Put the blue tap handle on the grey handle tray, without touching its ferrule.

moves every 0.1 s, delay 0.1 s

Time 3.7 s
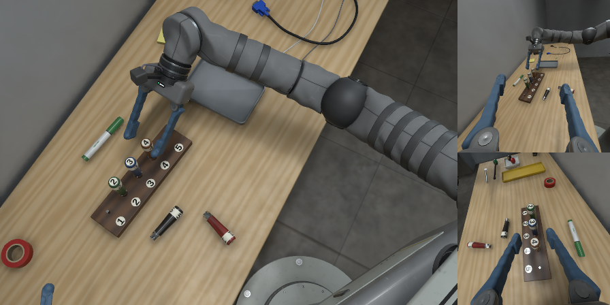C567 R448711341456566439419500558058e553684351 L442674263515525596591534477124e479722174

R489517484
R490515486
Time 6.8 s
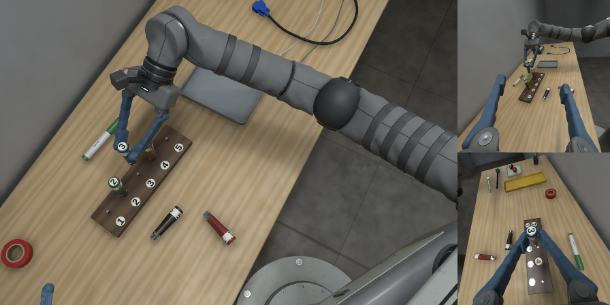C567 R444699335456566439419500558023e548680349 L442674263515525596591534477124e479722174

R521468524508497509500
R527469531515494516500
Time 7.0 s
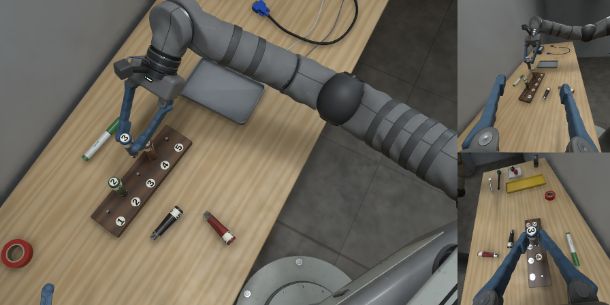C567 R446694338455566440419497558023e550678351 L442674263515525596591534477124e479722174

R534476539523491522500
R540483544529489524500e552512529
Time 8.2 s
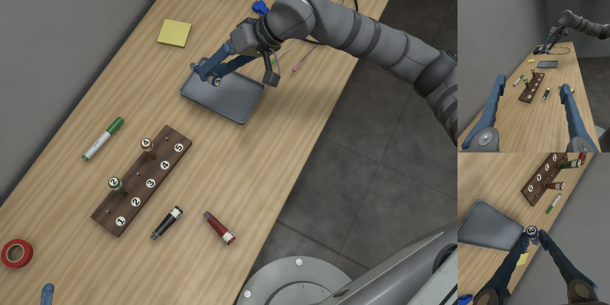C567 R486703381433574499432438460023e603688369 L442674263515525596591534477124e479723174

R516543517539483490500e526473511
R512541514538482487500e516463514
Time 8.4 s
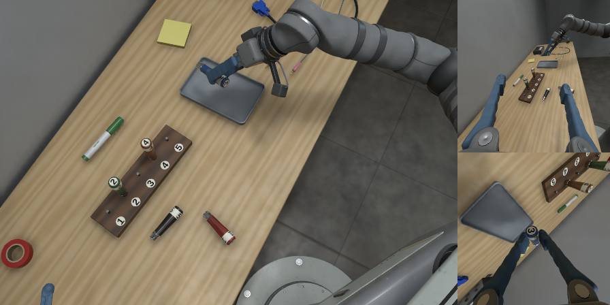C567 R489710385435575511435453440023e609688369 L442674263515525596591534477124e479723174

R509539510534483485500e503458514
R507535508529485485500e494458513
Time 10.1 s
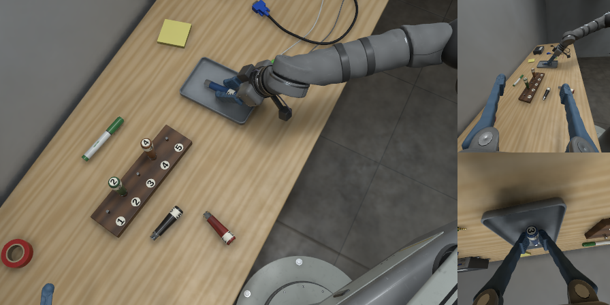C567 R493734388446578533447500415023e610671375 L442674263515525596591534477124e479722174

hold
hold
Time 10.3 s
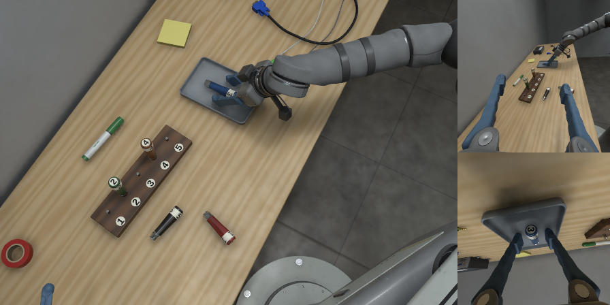C567 R493734388446578533447500415052e610671375 L442674263515525596591534477124e479722174

hold
R501495500
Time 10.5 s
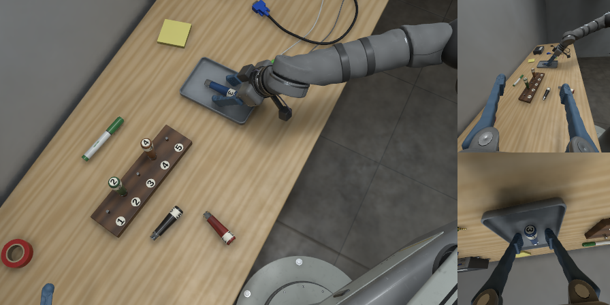C567 R493734388446578533447500415052e610671375 L442674263515525596591534477124e479722174

R501486500
R503475498
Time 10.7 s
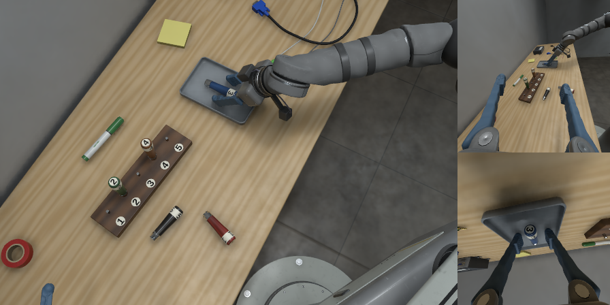C567 R493733388446578533447500415052e610670375 L442674263515525596591534477124e479722174

R506465496
R509458495
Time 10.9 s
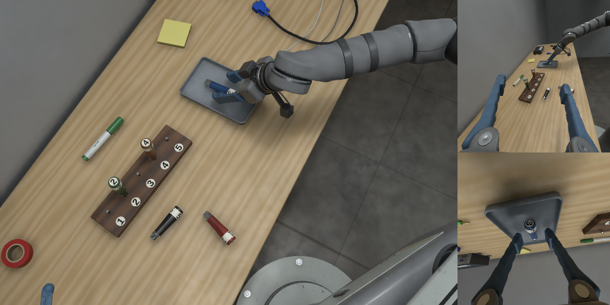C567 R493729388446578533447500415052e610668375 L442674263515525596591534477124e479722174

R512454493
R514454492
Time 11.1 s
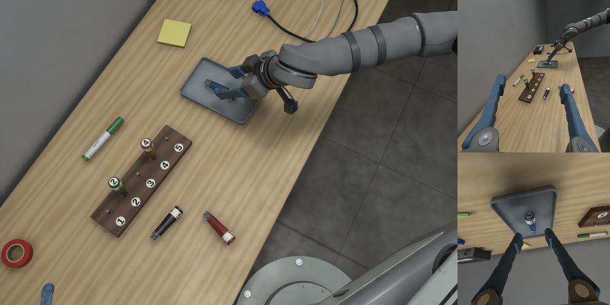C567 R495721387446578533447500415052e612664376 L442674263515525596591534477124e479722174

R515457490
R515462491
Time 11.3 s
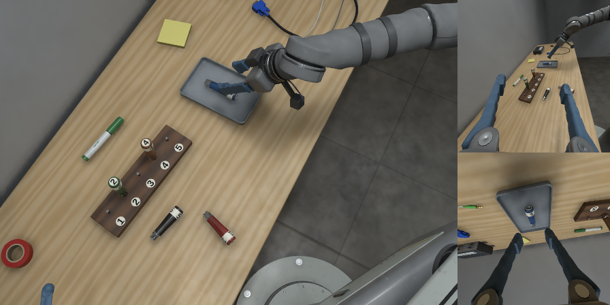C567 R497713385446578533447500415052e614659377 L442674263515525596591534477124e479722174

R513467492
R510476494
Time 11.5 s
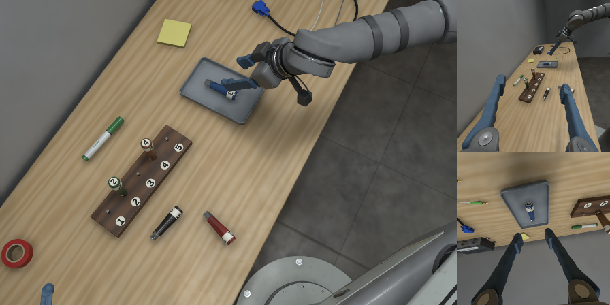C567 R500707384446578533447500415052e617655377 L442674263515525596591534477124e479722174

R506486497
hold
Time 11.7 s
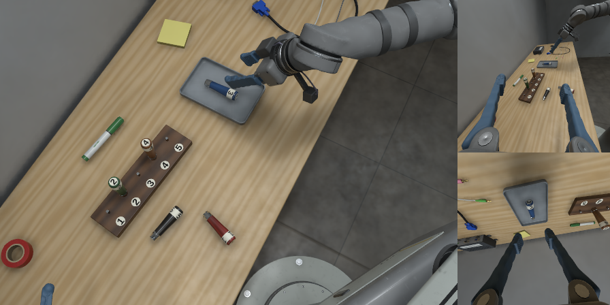C567 R502703383446578533447500415052e619652377 L442674263515525596591534477124e479722174

hold
R500500500
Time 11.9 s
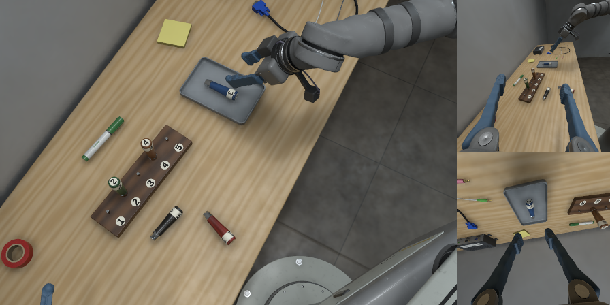C567 R502702383446578533447500415052e619651377 L442674263515525596591534477124e479722174

hold
hold
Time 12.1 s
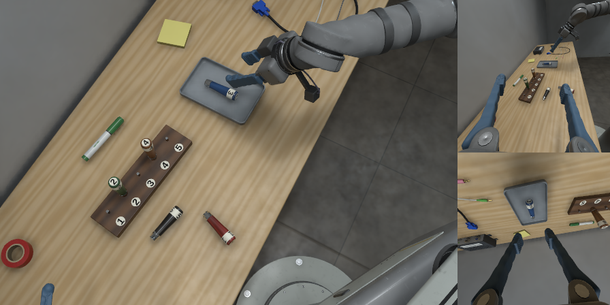C567 R502702383446578533447500415052e619651377 L442674263515525596591534477124e479722174

hold
hold
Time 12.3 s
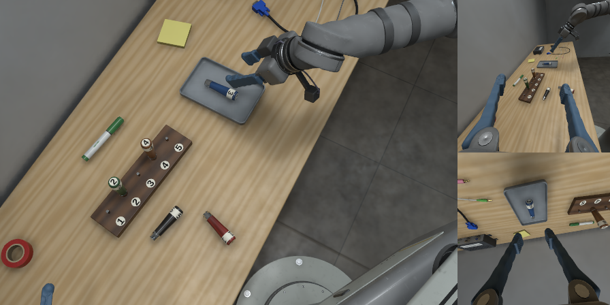C567 R502702383446578533447500415052e619651377 L442674263515525596591534477124e479722174

hold
hold
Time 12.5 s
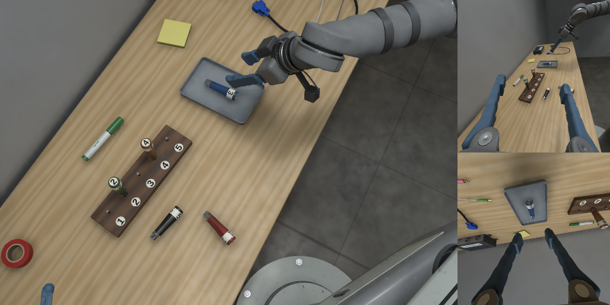C567 R502702383446578533447500415052e619651377 L442674263515525596591534477124e479722174

done
